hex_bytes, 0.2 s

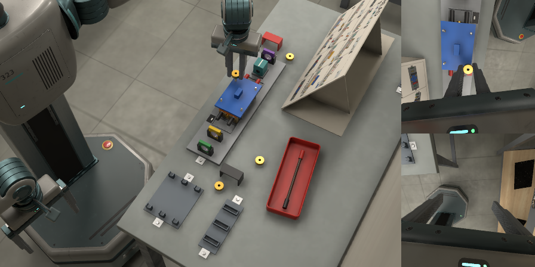R -418 1174 456, 0 100 0, -69 0 -72, 128. L 39 1225 941, 0 100 0, -95 0 31, 23. Base. Camera 2198, -4 86 52, 100 5 0

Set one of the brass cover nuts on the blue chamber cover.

8008008008008008000008008008008017FF7DFE52800800800
